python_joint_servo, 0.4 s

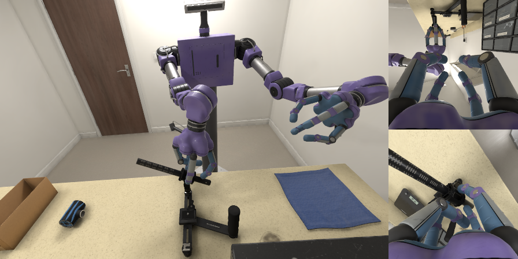R joints 63 -13 47 27 -133 -35, 791 -169 131, 13 -24 -96, 3 97 -24, 1, tips 0 34 121, 29 0 186, 0 55 178, -27 0 185. L joints 57 18 53 121 -110 -84, 804 203 289, 27 -93 -24, 70 37 -61, 46, tips 0 33 179, 33 0 179, 0 -33 179, -33 0 179. Camera 1244 -138 600, -85 1 -53, 7 99 -8
right.servo_j([1.102, -0.231, 0.822, 0.473, -2.318, -0.617])
right.gripper.move(0.001)
right.move_thumb(0.000, 0.034, 0.121)
right.move_index(0.029, 0.000, 0.186)
right.move_middle(0.000, 0.055, 0.178)
right.move_ring(-0.027, 0.000, 0.185)
left.servo_j([0.994, 0.307, 0.918, 2.106, -1.919, -1.467])
left.gripper.move(0.046)
left.move_thumb(0.000, 0.033, 0.179)
left.move_index(0.033, 0.000, 0.179)
left.move_middle(0.000, -0.033, 0.179)
left.move_ring(-0.033, 0.000, 0.179)

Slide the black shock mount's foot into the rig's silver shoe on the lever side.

right.servo_j([1.103, -0.231, 0.821, 0.471, -2.318, -0.617])
right.gripper.move(0.005)
right.move_thumb(0.000, 0.034, 0.122)
right.move_index(0.027, 0.000, 0.184)
right.move_middle(0.000, 0.062, 0.179)
right.move_ring(-0.026, 0.000, 0.183)
left.move_thumb(0.000, 0.032, 0.179)
